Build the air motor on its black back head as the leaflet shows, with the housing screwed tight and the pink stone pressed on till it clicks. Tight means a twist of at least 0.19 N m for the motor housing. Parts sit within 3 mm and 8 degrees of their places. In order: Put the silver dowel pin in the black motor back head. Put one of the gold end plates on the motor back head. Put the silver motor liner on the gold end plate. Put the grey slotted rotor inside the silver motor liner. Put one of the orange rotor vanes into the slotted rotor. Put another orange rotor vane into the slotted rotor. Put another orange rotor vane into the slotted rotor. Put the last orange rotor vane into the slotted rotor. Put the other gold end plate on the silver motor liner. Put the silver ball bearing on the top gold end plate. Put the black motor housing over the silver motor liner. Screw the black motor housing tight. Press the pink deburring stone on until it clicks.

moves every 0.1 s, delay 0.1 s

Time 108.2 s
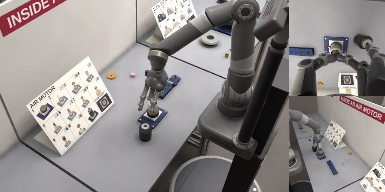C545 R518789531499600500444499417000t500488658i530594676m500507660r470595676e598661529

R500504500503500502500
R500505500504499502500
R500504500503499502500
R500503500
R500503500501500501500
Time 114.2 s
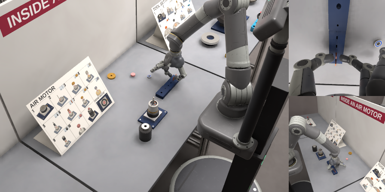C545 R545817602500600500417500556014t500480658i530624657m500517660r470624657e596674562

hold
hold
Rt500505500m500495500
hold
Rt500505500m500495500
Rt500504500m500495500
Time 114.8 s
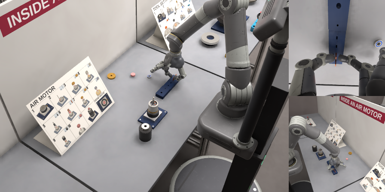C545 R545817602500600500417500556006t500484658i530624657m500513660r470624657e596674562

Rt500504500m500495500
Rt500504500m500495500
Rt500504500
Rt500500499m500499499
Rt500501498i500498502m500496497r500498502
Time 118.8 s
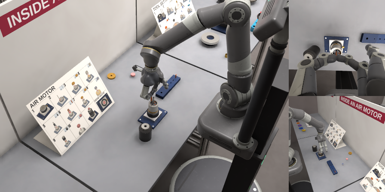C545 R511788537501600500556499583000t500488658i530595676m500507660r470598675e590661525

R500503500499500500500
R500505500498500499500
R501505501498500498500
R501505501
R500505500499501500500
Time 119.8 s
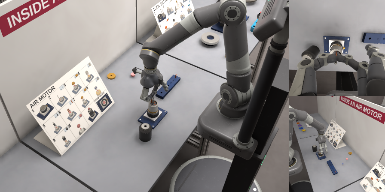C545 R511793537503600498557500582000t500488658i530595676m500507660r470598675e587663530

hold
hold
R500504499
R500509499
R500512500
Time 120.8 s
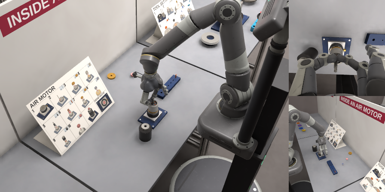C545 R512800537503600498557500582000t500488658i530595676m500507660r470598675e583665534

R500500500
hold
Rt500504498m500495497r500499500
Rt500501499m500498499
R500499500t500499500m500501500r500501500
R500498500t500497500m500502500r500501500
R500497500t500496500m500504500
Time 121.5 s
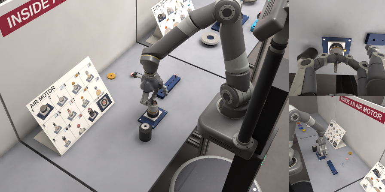C545 R511799537503600498557500582000t500488658i530595676m500507660r470598675e583664534

R500490500500499500500t500492500i500511494m500510500r500510494
R501480501500497500500t500494500i500517491r500515491
R501466502500494500500t500496500i500519489r500516490
R502456504500491500500i500515490r500515489
R504451507500488500500i500509493r500512490
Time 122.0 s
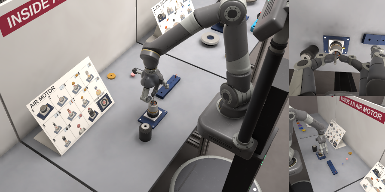C545 R512788537503600498551500586013t500480658i530613667m500517660r470613667e591661524

R507450512500485500500i500507494r500509492
R510455518500483499500i500505496r500506495
R512463523500483499500i500505496
R514474529499482499500
R517484533500482499500i500504496
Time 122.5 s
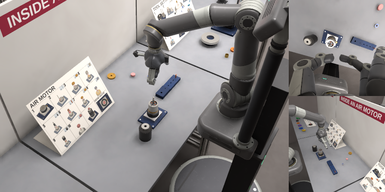C545 R517764546502600500523500597014t500480658i530621660m500517660r470625657e600659510

R519495537500482500500
R520503538500482500500i500502498
R521512540500482500500
R521519541500483500500
R521525540501483500500
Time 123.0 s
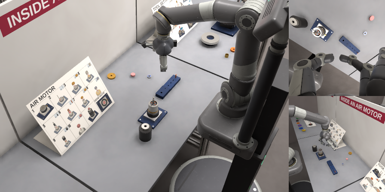C545 R527765567502600500488501599014t500480658i530625657m500517660r470625657e600659514

R521528539501483500500
R520530538501484500500
R519533537501484500500
R519536535501484501500e498506535
R518537533501484501500e500508538
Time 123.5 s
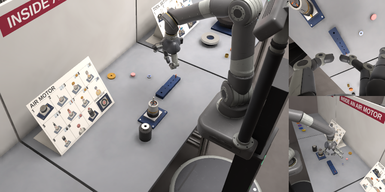C545 R538782588502600500457501590014t500480658i530625657m500517660r470625657e597661532

R516537531501483501500
R514538529501483501500
R512536525501483500500
R510533520501483500500
R507527514501484501500
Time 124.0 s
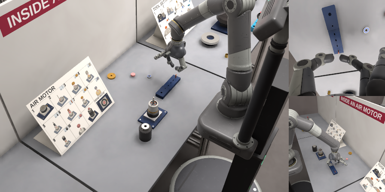C545 R547802604501600500430501571014t500480658i530625657m500517660r470624657e597668552

R504520508501486501500
R502513504501490500500
R501507501500494500500
R500503500
hold
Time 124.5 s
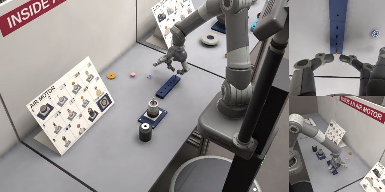C545 R549811608500600499417500556014t500480658i530625657m500517660r470624657e597671558

hold
R499507500501499500500
R500514500
R500515500500499500500
R500512500
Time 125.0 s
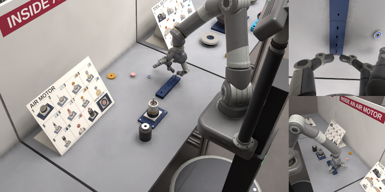C545 R548815608500600500417500555014t500480658i530625657m500517660r470624657e596673561

R500506499
R500502499
hold
hold
Rt500505500m500495500
hold
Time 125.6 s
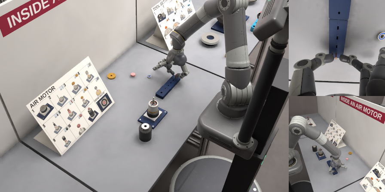C545 R548817608500600500416500555014t500480658i530625657m500517660r470624657e596674562

Rt500505500m500495500
Rt500504500m500495500
Rt500504500m500495500
Rt500504500m500495500
Rt500504500
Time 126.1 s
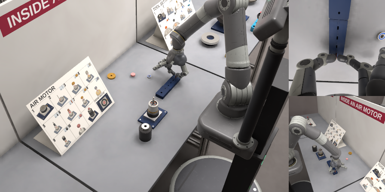C545 R548817607500600500416500555000t500487658i530625657m500510660r470624657e596674562

Rt500500499m500499499
Rt500501498i500498502m500496497r500498502
Ri500493506m500495496r500493506
Rt500502498i500493506r500493506
Ri500492506m500496499r500492506
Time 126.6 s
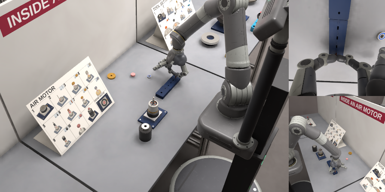C545 R548817607500600500416500555000t500488657i530623659m500507659r470623659e596674562

Rt500503499i500492506m500496499r500492506
Ri500492506m500495498r500492506
Rt500504498i500492505r500492505
R500499500t500505498i500492505m500494497r500492505
R500496500i500492505r500492505
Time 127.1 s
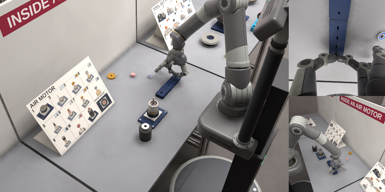C545 R548817607500600500416500555000t500488658i530609669m500507659r470609669e596674562

R500489499i500492505r500492505
R499480498i500492504m500493496r500493504
R495473490
R489468478500501500500
R485467467i500496501r500497501
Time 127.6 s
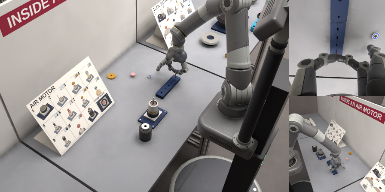C545 R548809606500600500416499555000t500488658i530598675m500507660r470600674e597670556

R482469461
R480473459
R479475458r500498501
R479476457
R479478456500501500500
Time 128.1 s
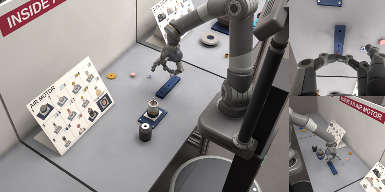C545 R536791582500600501417499555000t500488658i530594676m500507660r470596676e597661530

R479480456
R479481455
R478482454
R478483454
R477486454
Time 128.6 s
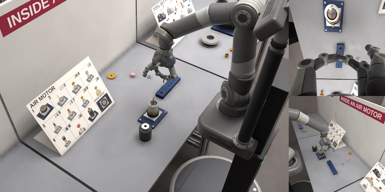C545 R525780557500600502417499556000t500488658i530594676m500507660r470595676e598659514

R477488454
R478494455
R479502457500501500500
R484513468
R492524485
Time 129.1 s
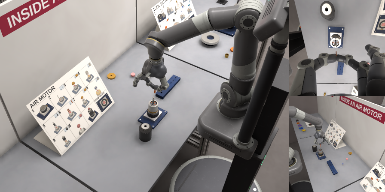C545 R513778533500600503418499557000t500488658i530594676m500507660r470595676e596659515

R498527496e488504526
R500521500e491504521
R500512501
R500505499
R500501500
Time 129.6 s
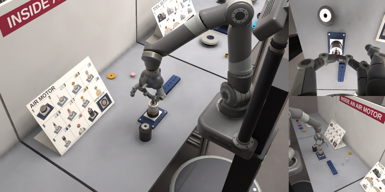C545 R512788531500600502418499557000t500488658i530594676m500507660r470595676e591661524

hold
hold
R501502501499499501500
R502505501499498502500
R502505501
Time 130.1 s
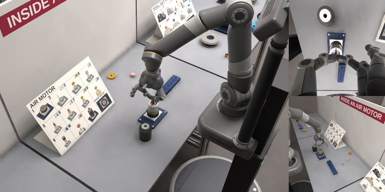C545 R512789531499600501417498556000t500488658i530594676m500507660r470595676e592661524

R501504501499499501500
R500505501499499501500
R500505501
R500505500
R500504499
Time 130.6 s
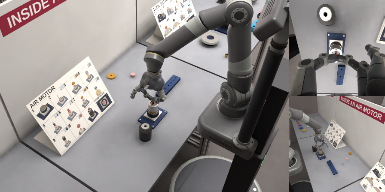C545 R512791531497600500416498555000t500488658i530594676m500507660r470595676e591661525

R500502500
hold
hold
R500505500
R500510500
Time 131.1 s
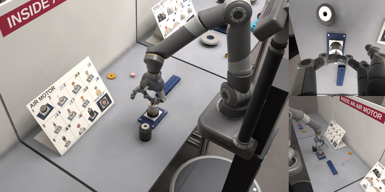C545 R512793531497600500416497555000t500488658i530594676m500507660r470595676e590661527

R500511500t500505497m500494497
R500509500
R500505500
hold
hold
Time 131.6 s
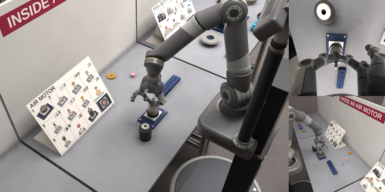C545 R512797531497600500416498555000t500488658i530594676m500507660r470595676e588662530

R500499500t500504498m500495498
Rt500501499m500498499
R500498500t500499500m500501500
R500497500t500497500m500502500
R500490501500497500500t500496500m500504500
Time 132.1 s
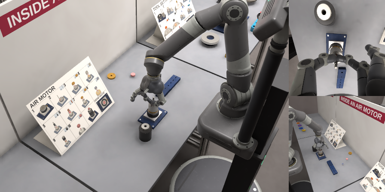C545 R512797531497600500416497555000t500488658i530594676m500508660r470595676e588662529

R500480503500492500500t500491500i500511495m500510500r500511494
R498469510500484500500t500484501i500520489m500518500r500517491
R496463518500477499500t500478502m500524501r500523486
R491466530500474499500t500481503i500516490r500516489
R487474540500473499500t500488500i500511492m500511501r500510492
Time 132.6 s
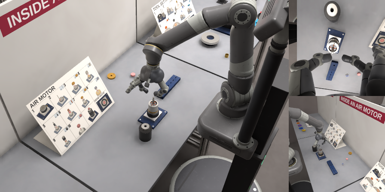C545 R510780539497600500403497524041t500467660i530615665m500531661r470617663e594660522

R484484546500474499500t500495500i500509493r500505496
R482492548500475499500i500505496r500507494
R480499548500477499500i500503497r500508493e487516551
R477504547501479500500i500504496r500505496
R475508546501480500500r500503497
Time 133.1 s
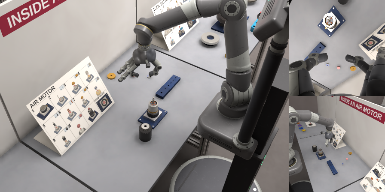C545 R499776565499600498403498477050t500462660i530622659m500535661r470623658e588667545

R474511543501481500500
R472514541501481500500
R471516540501481500500
R470518538501481501500
R469520536502481501500
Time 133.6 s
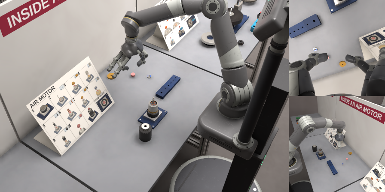C545 R486783586500600498416499446050t500462660i530624657m500535661r470625657e578679563

R467522533502481501500
R466523531501481501500e470538522
R467525530501481501500e469540518
R467528529501480501500e468542513
R467531525502477501500e467543508
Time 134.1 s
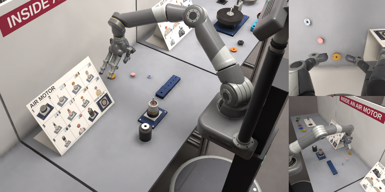C545 R466798605501600498445499417050t500462660i530624657m500535661r470625657e557705577

R468533522502476501500e468544504
R474534518501476501500
R480532513501477501500
R488524507502482502500
R495514502502488502500
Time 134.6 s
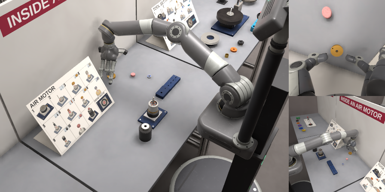C545 R454816614501600499484499401050t500462660i530624657m500535661r470625657e543726578

R498506500501494501500
hold
hold
hold
hold
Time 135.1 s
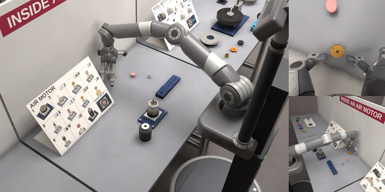C545 R454817614500600500490500401050t500462660i530624657m500535661r470625657e543727578

hold
R500505499
R501510499
R501513500
R501513500
